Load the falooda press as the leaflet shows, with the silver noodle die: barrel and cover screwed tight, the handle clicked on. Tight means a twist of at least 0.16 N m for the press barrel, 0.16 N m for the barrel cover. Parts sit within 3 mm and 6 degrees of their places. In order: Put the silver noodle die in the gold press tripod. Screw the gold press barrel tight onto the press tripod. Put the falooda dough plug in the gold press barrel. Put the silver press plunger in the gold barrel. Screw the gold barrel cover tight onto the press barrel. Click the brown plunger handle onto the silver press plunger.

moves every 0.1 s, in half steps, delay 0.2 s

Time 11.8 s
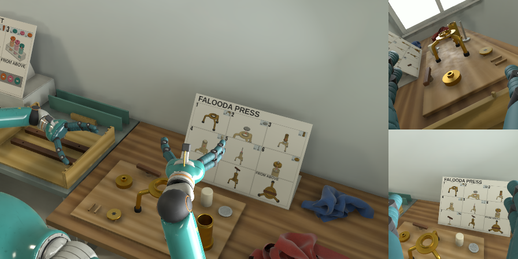C536 R507679481517506598598497483126t500425646i512574647m488574647e512740388 L412752567580508441443543429126t500575645i512426647m488426647e308729556

hold
R499490498 L500490500
R498472493502500499500e502482507 L500468500502500499500e498486493
R496454493e500468508 L498448499e499474487
R495448495502500499500e497456503 L498444499502500499500e504464485
R500458500e494458498 L501462498e511470484
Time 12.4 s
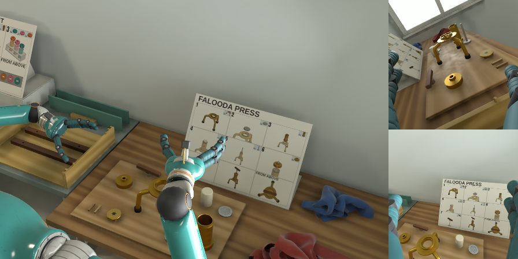C536 R507674480517505598598496483126t500425646i512574647m488574647e512738389 L412746567580508441444544430126t500575645i512426647m488426647e308728556

R503476505498500501500e491468493 L500480500498500501500e518478482
R506498510e492486498 L501502502495500503500e516496488
R506510510498500501500e498500501 L502514501
Re501502504
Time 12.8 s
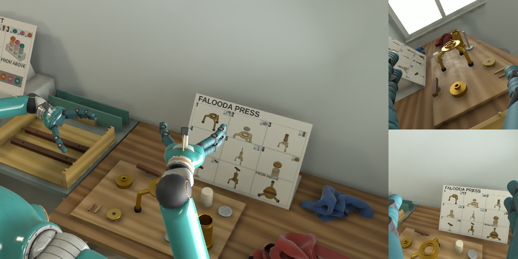C536 R507666480517505598598496483126t500425646i512574647m488574647e511729389 L411738566580508440444544430126t500575645i512426647m488426647e310720552

R499494498500500500500 L499490502
hold
hold
B500498500
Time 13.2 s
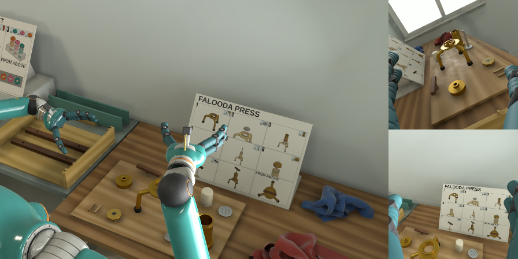C536 R507668481517506598598497483126t500425646i512574647m488574647e511729389 L412740567580507440443542429126t500575645i512426647m488426647e311721552

B500495500
B501490501
B501486502
B501482502
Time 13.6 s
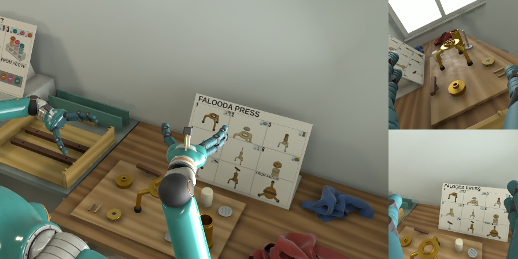C536 R508668481517506598598497483126t500425646i512574647m488574647e511729389 L413740566580507440443542429126t500575645i512426647m488426647e312721551

B502478502
B502474502
B502471503
B502469503
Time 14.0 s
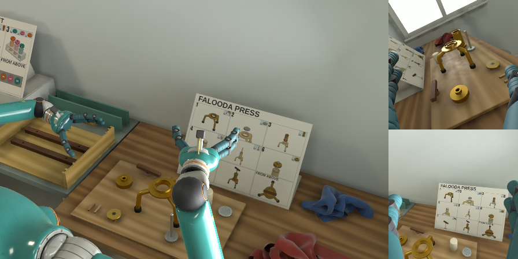C536 R516667478517506598599497484126t500425646i512574647m488574647e519729386 L420740563580507441444542429126t500575645i512426647m488426647e318721548

B502467503
L500500500 B502465503
B503464504
B503463504
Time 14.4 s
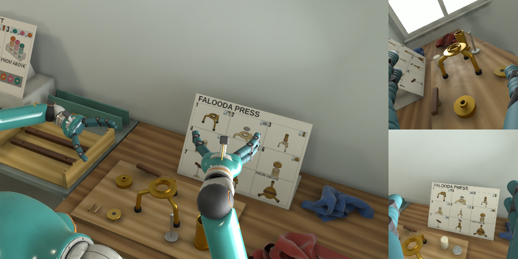C536 R529668474516506599599497484126t500425646i512574647m488574647e532729382 L432740557581507442444542429126t500575645i512426647m488426647e330721542

B503462503
B503463503
B502464504
B502465504
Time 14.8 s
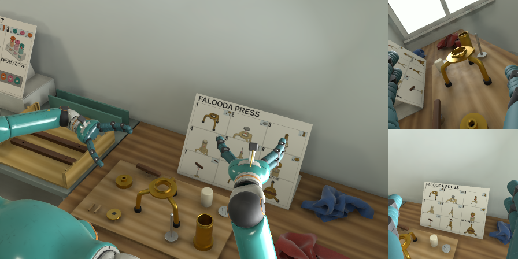C536 R543668469515506599599497486126t500425646i512574647m488574647e547729377 L446740552581508442445542428126t500575645i512426647m488426647e343721535

B502467503
B502469503
B502472503
B502475502
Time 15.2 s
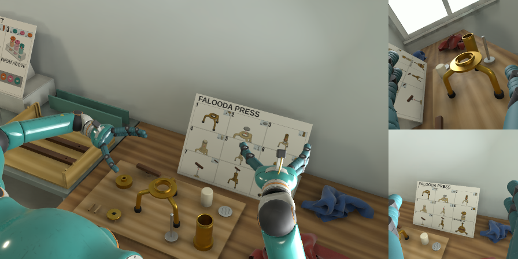C536 R557668464514506599599497487126t500425646i512574647m488574647e562729373 L458740546582508443446542427126t500575645i512426647m488426647e356721528

B502479502
B501482502
B501486501
B501491500
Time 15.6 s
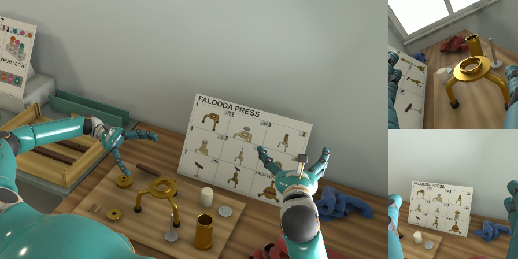C536 R566668461513506599599497487126t500425646i512574647m488574647e573729370 L467740542582508444446542427126t500575645i512426647m488426647e366721524

B500496500
hold
hold
hold
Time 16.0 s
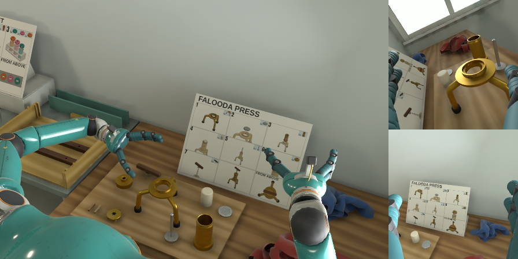C536 R570668460513506599599497488126t500425646i512574647m488574647e577729368 L470740541583508444447542427126t500575645i512426647m488426647e370721522

hold
hold
hold
hold
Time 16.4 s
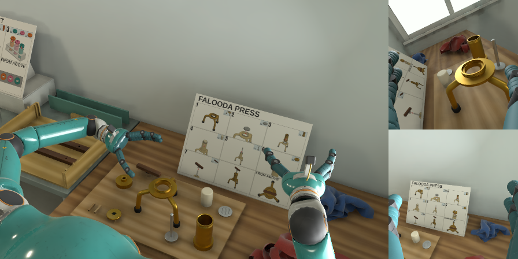C536 R569668460513506599599497487126t500425646i512574647m488574647e577729368 L470740541583508444447542427126t500575645i512426647m488426647e370721522

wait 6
R499506504498498499500t500504500i500496500m500496500 L498500501504502501500t500496500i500504500m500504500
R496512507495496496500t500512500i500488500m500488500 L496498501508504500500t500488500i500512500m500512500
R494524515491494495500 L493498502514506502500t500488500i500512500m500512500
R490536522485490494500t500510499i500490499m500490499 L488498505522510502500t500490500i500511500m500511500
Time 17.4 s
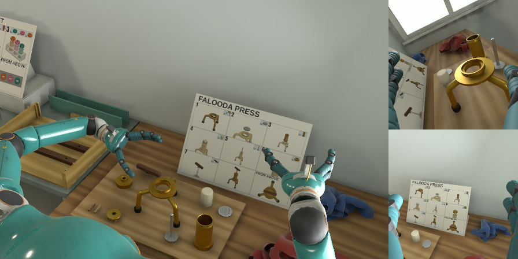C536 R569668461512507599599496489126t500428646i512571647m488571647e577729368 L469740541582509443446544428126t500573646i512429647m488429647e370721522

R486550529480486490500t500507499i500490499m500490499 L483496508532514503500t500493500i500511500m500511500
R483564537475482487500t500506500i500489500m500489500 L481494509541518503500t500494500i500511500m500511500
R479574544471480484500t500506500i500488500m500488500 L477494508548520505500t500495500i500511500m500511500
R478582550468478483500t500506500i500487497m500487497 L473492509554522507500t500494500i500511500m500511500
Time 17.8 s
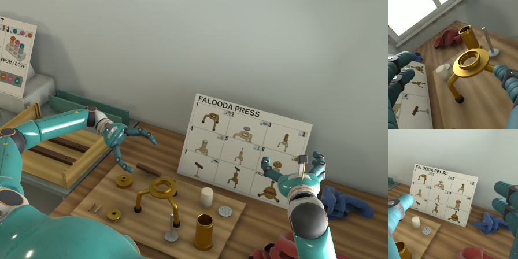C536 R566678466504519598599489498098t500441645i512556646m488556646e577728368 L466740543577522440440556443098t500559646i512444647m488444647e371718523

R475584551466476482500t500508500i500488493m500488493 L471492508556524508500t500493500i500504500m500504500
R475584553466476482500t500508500i500487486m500487486 L473492509557526506500t500492500i500504500m500504500
R475586553466476482500t500509498i500493491m500493491 L473492509555526505500t500491500i500503500m500503500
R473584551467476484500t500509495i500496493m500496493e503402518 L473492509554524507500t500496500i500506500m500506500
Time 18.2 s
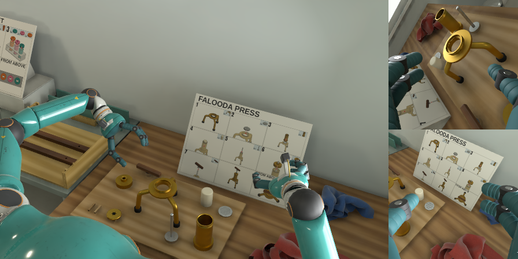C536 R561696477492543590596478519074t500449645i512540642m488540642e578722369 L460739545565549442430569481080t500552646i512454647m488454647e372709523

R480570542473482486500t500509491i500498496m500498496e500402521 L475494507546520505500t500501500i500502500m500502500
R487554532479486488500t500510488e505446535 L480496505536516504500t500498500
R487548530480486490500t500505493i500499498m500499498e514508560 L484498504532514505500t500494499i500504499m500504499e490492497
R485554537478484490500t500503495e517544588 L484494506536516504500t500484498i500512498m500512498e479474488
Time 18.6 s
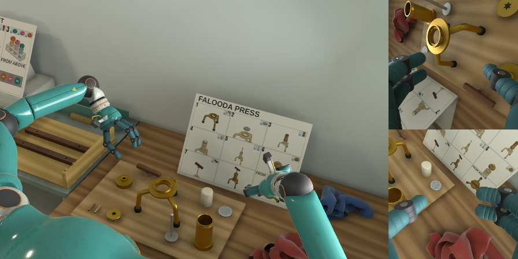C536 R556714487486564576588474539055t500461639i512533632m488533632e579703373 L454738547554571454428567519072t500547646i512458647m488458647e369701522

R478572548471480484500t500502497e514554612 L477494506547520503500t500498500i500501500m500501500
R473586553468478483500t500502501i500498500m500498500 L471496506555522505500t500504500i500495500m500495500
R470584554466478480500t500503502i500496499m500496499 L469492508557524506500i500492501m500492501
R472584554466478480500t500500498i500501500m500501500 L469494506555524505500
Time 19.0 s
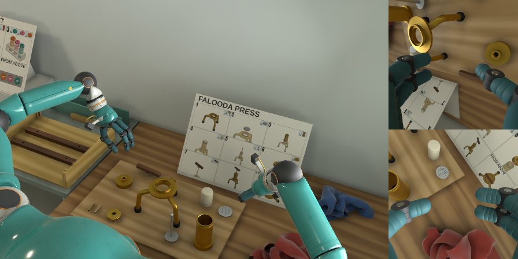C536 R552728496483579560579475556049t500466631i512532631m488532631e582709391 L449738548546584472431554548058t500539645i512464646m488464646e364696520

R474586555466476482500t500500497i500501500m500501500 L469496506555524505500
R474588555466476482500 L469496506557524506500
R472586554468478481500i500501500m500501500e456508604 L471496506556524508500
R473582553470478481500 L471498506552522506500
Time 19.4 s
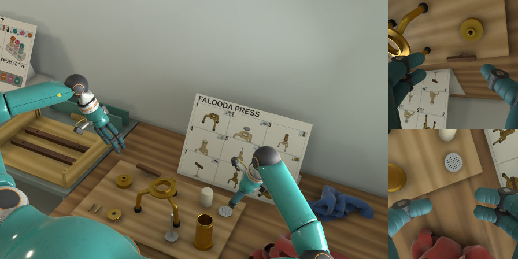C536 R546748508486593534564482574047t500467630i512531631m488531631e579717418 L442737551541591502441524577069t500544645i512457647m488457647e355691514

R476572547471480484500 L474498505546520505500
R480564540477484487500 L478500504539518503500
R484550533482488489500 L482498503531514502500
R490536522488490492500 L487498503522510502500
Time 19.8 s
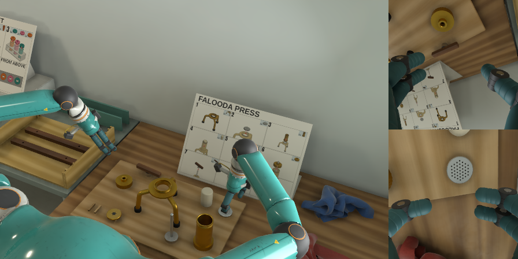C536 R541765518495599509550494587048t500467630i512532630m488532630e568720440 L437736553540587530455490589069t500544645i512457647m488457647e346689507

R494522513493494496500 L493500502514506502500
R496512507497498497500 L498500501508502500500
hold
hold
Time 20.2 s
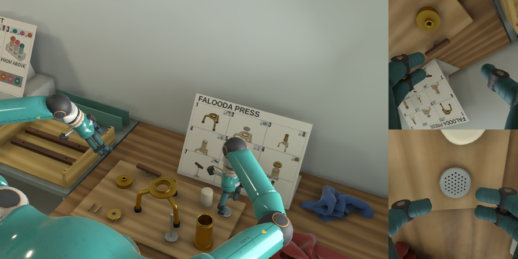C536 R539772522499600500544500590048t500467630i512532630m488532630e560721450 L434736554541582540462476589069t500544645i512457647m488457647e341688503

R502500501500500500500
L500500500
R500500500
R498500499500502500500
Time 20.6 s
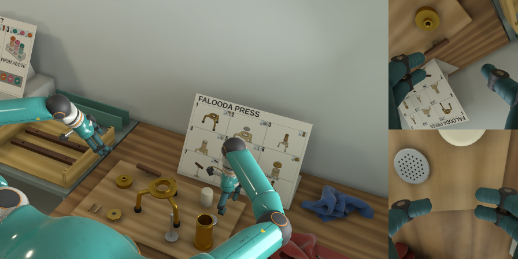C536 R539773522500600500544500590048t500467630i512532630m488532630e559721451 L434736554541582541461475589069t500544645i512457647m488457647e341688503

R495500496500506500500
R490500493500512500500
R484500489500520500500
R477500485500528500500
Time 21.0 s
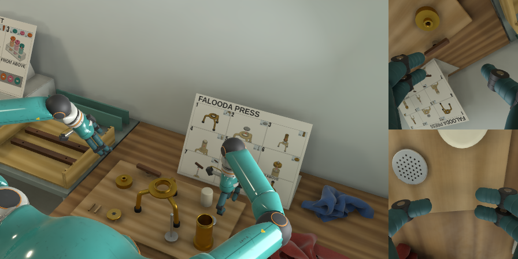C536 R538773522500600500547500588048t500467630i512532630m488532630e559722450 L434736554541582540461475589069t500544645i512457647m488457647e341688503

R469500483500538500500
R466498480500544500500
R464500480500544500500
R468500481500540500500e501504498
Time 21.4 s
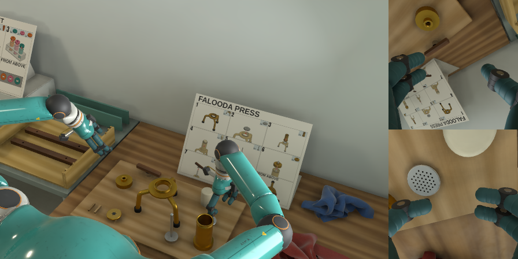C536 R533773519500600500567500574048t500467630i512532630m488532630e560723449 L434736554541582540461475589069t500544645i512457647m488457647e341688503

R471500484500534500500e501502498
R480500488499524502500
R488502492498514501500
R495500496500508500500
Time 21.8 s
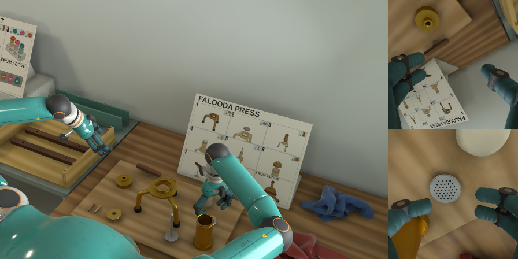C536 R526772515500600501585499553048t500467630i512532630m488532630e560724449 L434735553541582540461475589069t500544645i512457647m488457647e341688503

R498498499500504500500
R500500500
hold
hold
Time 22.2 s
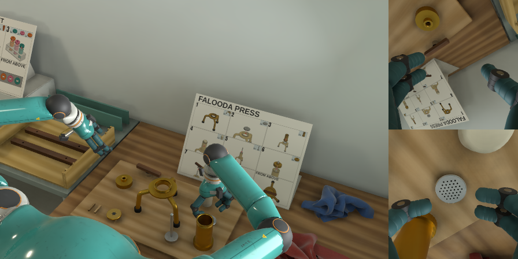C536 R525772514500600500588500548048t500467630i512532630m488532630e560725449 L434736554541582540461475589069t500544645i512457647m488457647e341688503

R498504499
R498508499
R496514499
R496520499
R496526499
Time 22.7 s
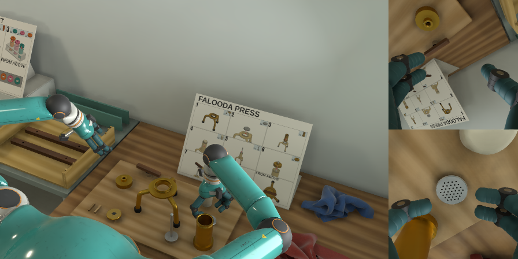C536 R525773514500600500588500548048t500467630i512532630m488532630e559726449 L434736554541582540461475589069t500544645i512457647m488457647e341688503

R498528499
R500524500
R500520500
R498514499
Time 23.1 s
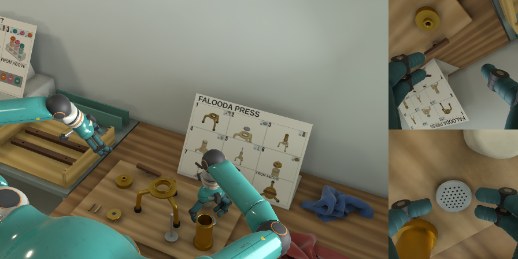C536 R524779514500600500588500548048t500467630i512532630m488532630e559728448 L434736554541582540461475589069t500544645i512457647m488457647e341688503

R500508500
R500504500
hold
hold
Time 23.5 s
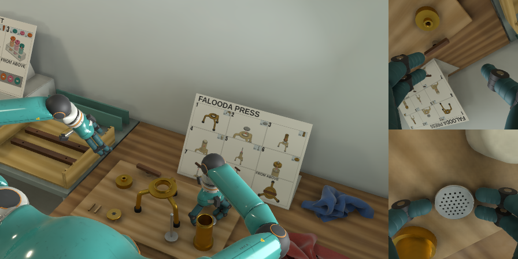C536 R524782514500600500588500548048t500467630i512532630m488532630e559730448 L434736554541582540461475589069t500544645i512457647m488457647e341688503

Rt500503499i500496500m500496500
Rt500504499i500495500m500495500
Rt500504500i500495500m500495500
Rt500506500i500495500m500495500
Ri500495500m500501500
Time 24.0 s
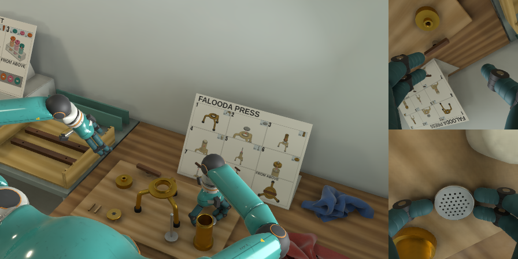C536 R524782514500600500588500548043t500469629i512529631m488529631e559730448 L434736554541582540461475589069t500544645i512457647m488457647e341688503

Rt500500499i500498500
Rt500501499i500498499m500498499
Rt500503498i500497498m500496499
Rt500502499i500498499m500497499
hold
Rt500503499
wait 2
R500492500
R500482500
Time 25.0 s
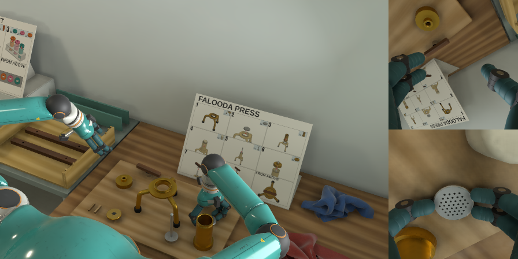C536 R524782514500600500588500548040t500471629i512527631m488528630e559730448 L434736554541582540461475589069t500544645i512457647m488457647e341688503

R500466500
R500454500
R498440501i500497499
R491428504t500504499m500497499e500458515
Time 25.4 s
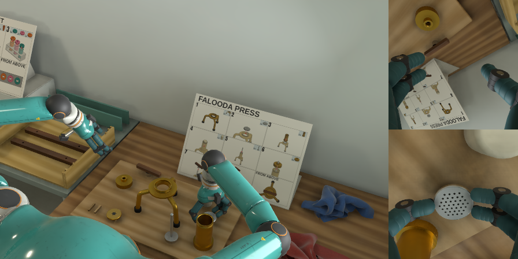C536 R524777514500600500588500548040t500471630i512527631m488528630e559728448 L434736554541582540461475589069t500544645i512457647m488457647e341688503

R480426505e496440520
R468430510e489428524
R451438513e475434530
R437452518e462458537
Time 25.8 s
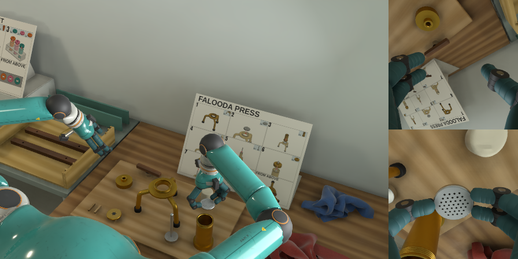C536 R521762515500600500588500548039t500471630i512526631m488528630e559719451 L434736554541582540461475589069t500544645i512457647m488457647e341688503

R421466521e450476544
R414478524
R415484522
R424488518
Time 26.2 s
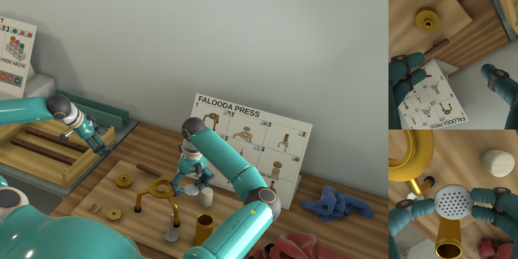C536 R506752519500600500588500548039t500471630i512526631m488528630e551709459 L434736554541582540461476589069t500544645i512457647m488457647e341688503

R437492516
R453494514
R468496510
R482496505
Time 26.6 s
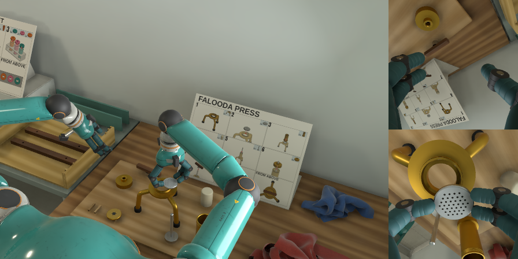C536 R490750523500600500588500548039t500471630i512526631m488528630e539707467 L434736554541582540461475589069t500544645i512457647m488457647e341688503

hold
hold
hold
R498504501
R496508505
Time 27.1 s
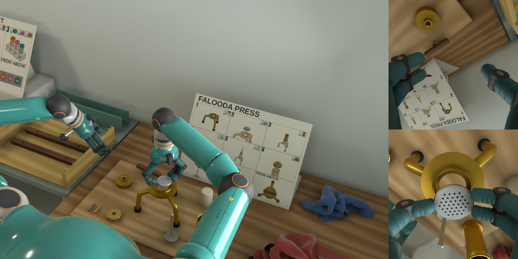C536 R487749524500600500588500548039t500471630i512526631m488528630e535707469 L434736554541582540461475589069t500544645i512457647m488457647e341688503

R496512507
R494514507
R495514503
R498514501
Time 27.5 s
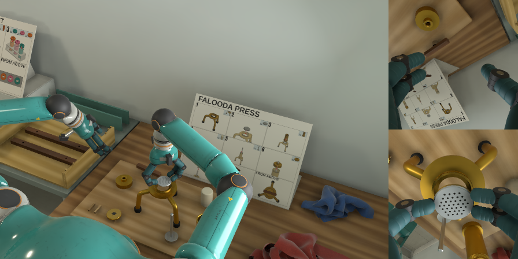C536 R486751525500600500588500548039t500471630i512526631m488528630e534707469 L434736554541582540461475589069t500544645i512457647m488457647e341688503

R499512502
R500512500
R500508500
R500504500
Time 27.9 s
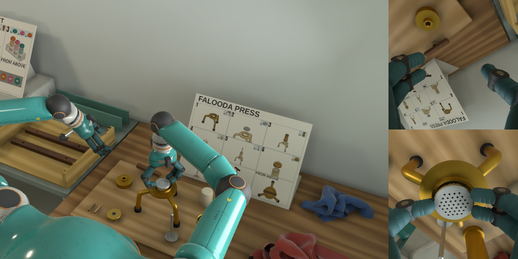C536 R485754525500600500588500548039t500471630i512526631m488528630e534709470 L434736554541582540461475589069t500544645i512457647m488457647e341688503

R500502500
hold
hold
Rt500502500i500498500m500498500
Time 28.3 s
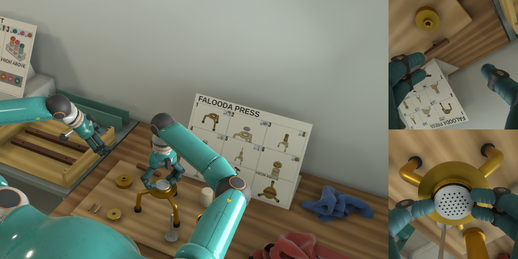C536 R485755525500600500588500548039t500471630i512526630m488528630e534710470 L434735554541582540461475589069t500544645i512457647m488457647e341688503

Rt500501500i500500501m500500501
R500502500500502500500t500498500i500502500m500502500
Rt500497500i500503500m500503500
Rt500496500i500505500m500504501
Rt500496500i500504500m500504501
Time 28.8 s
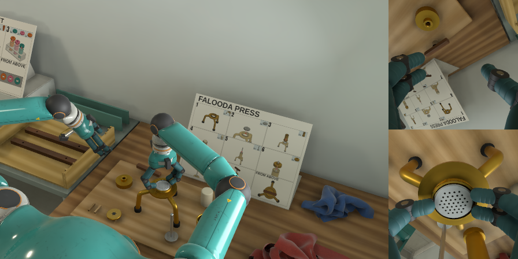C536 R485755525500600500588500547040t500470630i512527630m488528630e534710470 L434736553541582540461475589069t500544645i512457647m488457647e341688503

R500502500500498500500i500503500
R502500501i500502500m500504502
R502488501i500502500m500504502
R502476501i500501500m500504502
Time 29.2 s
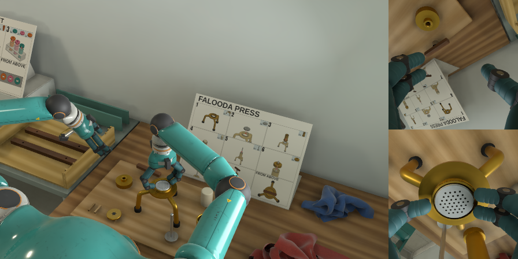C536 R485755525500600500588500548047t500466630i512531630m488531630e534710470 L434736553541582540461475589069t500544645i512457647m488457647e341688503

R500470500m500500499
R500472500t500501500
R500482500m500498499
hold
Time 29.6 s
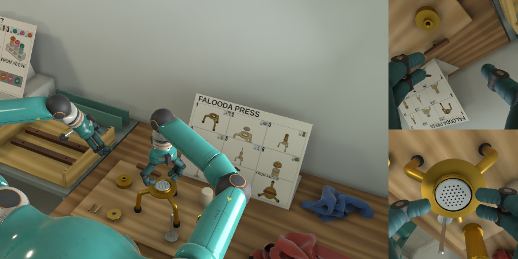C536 R486750525500600500588500548050t500466630i512532630m488533632e533708470 L434736554541582540461475589069t500544645i512457647m488457647e341688503

hold
Ri500501501
Rt500496505i500505506m500505505
Rt500484513i500518514m500518513
Rt500471516i500532515m500532515
Rt500465510i500534509m500534509
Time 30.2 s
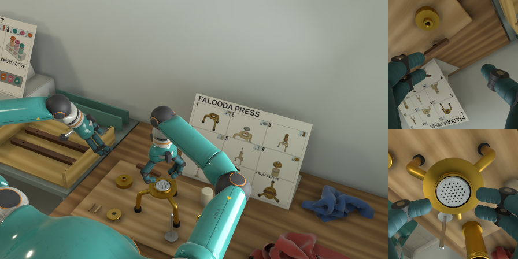C536 R486749525500600500588500548050t500466631i512534632m488533632e533706470 L434736554541582540461475589069t500544645i512457647m488457647e341688503

Rm500523503
Rt500486499i500511500m500511500
hold
hold
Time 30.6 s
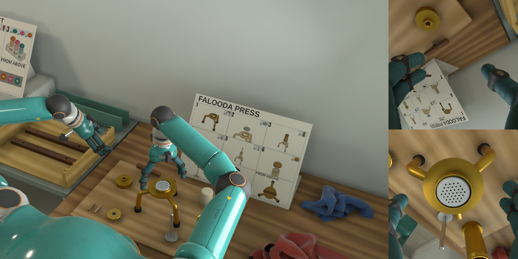C536 R486749525500600500588500548124t500429646i512571646m488571646e533706470 L434736554541582540461475589069t500544645i512457647m488457647e341688503

R502500499500496500500t500505500i500495500m500495500
R506498493500492500500t500512500i500487500m500488500
R512496487500484500500t500512500m500488500e517492492
R518494480500476500500t500510500i500489500m500489500e527480487
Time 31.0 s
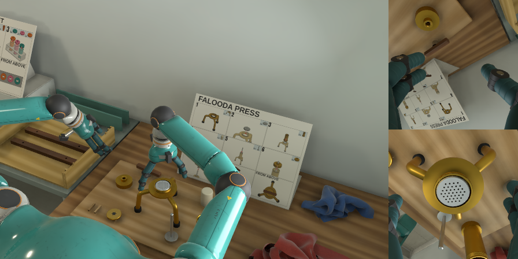C536 R486749525500600500587500550126t500428646i512571647m488571647e533706470 L434736554541582540461475589069t500544645i512457647m488457647e341688503

R526490474500466500500t500507500i500489500m500489500e536476481
R533490466498456499500t500505500i500488500m500489500e542484477
R539488459498448499500t500505500i500489500m500489500
R544484456499444502500t500506500i500489500m500489500
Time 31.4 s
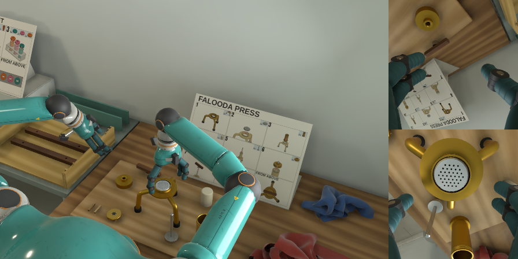C536 R490747520500600500574500567098t500441646i512556647m488556647e539703467 L434736554541582540461476589069t500544645i512457647m488457647e341688503

R546484455499442502500t500508500i500495500m500495500e553478459
R547484453498440499500t500508500i500495500m500495500e552472456
R545484452500440500500t500509500m500497500e547484457
R545490452498440499500t500500499e545498459
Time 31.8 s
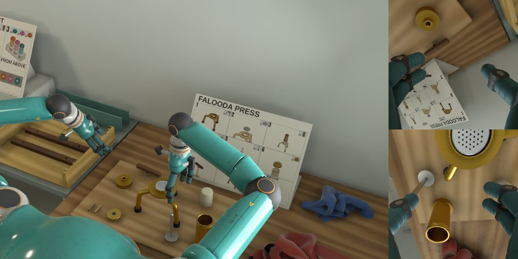C536 R500743510500600501539499592080t500448646i512545647m488545647e550701459 L434735554541582541461475589069t500544645i512457647m488457647e340688503

R545484452498440499500t500510499i500489499m500489499e544492456
R544486454498440501500t500502500i500499500m500499500e541478451
R541492459498440501500t500499500i500501500m500501500e536482452
R535498464500440500500t500499500e530494459
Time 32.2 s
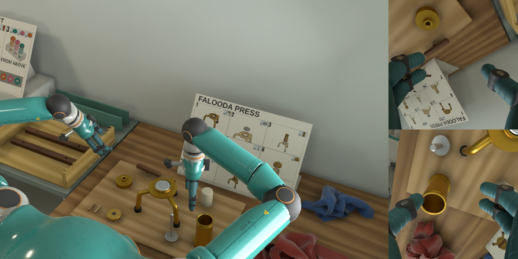C536 R510741500500600500494500600065t500456645i512538646m488539646e560698450 L434736554541582540461476589069t500544645i512457647m488457647e341688503

R527510470500446500500t500501500
R521514477500454500500
R515514485498462499500
R508516492498470499500
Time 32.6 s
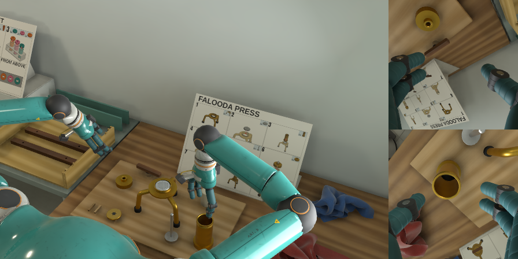C536 R517741492500600500454500589068t500456646i512541647m488541647e568696440 L434736554541582540461476589069t500544645i512457647m488457647e341688503

R503516497500480500500
R500512500500488500500
R500506500
hold
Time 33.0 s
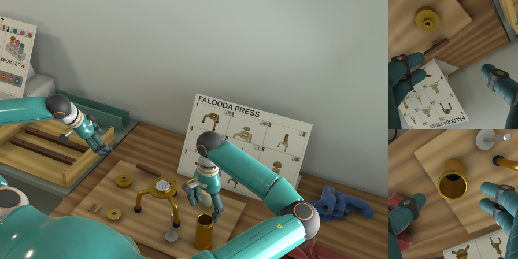C536 R518744491500600500437500578068t500457646i512541647m488542647e569699438 L434736554541582540461475589069t500544645i512457647m488457647e341688503

hold
R500506500
R502514501
R502526499
R502534499t500504500i500496500m500496500
